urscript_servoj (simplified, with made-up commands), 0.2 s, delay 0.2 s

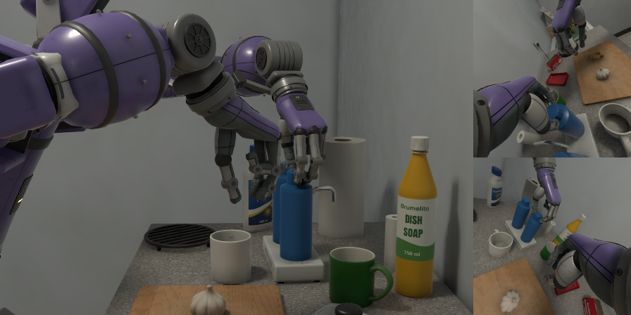R joints 99 87 -51 131 89 -68 18, 425 -263 193, 0 0 -100, 88 47 0, 19, tips 15 30 124, 24 64 126, 6 64 125, -10 40 66. L joints 124 21 -83 90 94 -61 -2, 526 -85 179, 0 0 -100, -32 95 0, 23, tips 12 -27 124, 24 -66 125, 5 -64 123, -10 -40 62. Torso joints 356. Base. Camera 365 -1027 371, 6 98 -17, 100 -6 -1
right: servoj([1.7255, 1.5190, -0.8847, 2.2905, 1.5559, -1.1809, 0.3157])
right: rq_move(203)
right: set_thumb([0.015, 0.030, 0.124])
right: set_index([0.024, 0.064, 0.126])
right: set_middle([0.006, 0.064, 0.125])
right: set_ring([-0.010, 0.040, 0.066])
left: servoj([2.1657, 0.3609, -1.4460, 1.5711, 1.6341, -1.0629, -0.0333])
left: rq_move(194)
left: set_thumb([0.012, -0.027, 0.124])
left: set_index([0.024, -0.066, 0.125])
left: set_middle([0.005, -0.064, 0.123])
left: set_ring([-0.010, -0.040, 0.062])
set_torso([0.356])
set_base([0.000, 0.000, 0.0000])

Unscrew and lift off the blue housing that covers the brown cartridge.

right: servoj([1.7254, 1.5213, -0.8845, 2.2892, 1.5579, -1.1796, 0.3126])
right: rq_move(205)
right: set_index([0.024, 0.064, 0.125])
right: set_ring([-0.010, 0.040, 0.067])
left: servoj([2.2587, 0.2930, -1.5392, 1.7652, 1.1510, -1.2924, 1.1056])
left: rq_move(233)
left: set_thumb([0.020, -0.051, 0.117])
left: set_index([0.022, -0.055, 0.122])
left: set_middle([0.005, -0.057, 0.121])
left: set_ring([-0.010, -0.041, 0.057])
set_base([0.000, 0.000, -0.0001])
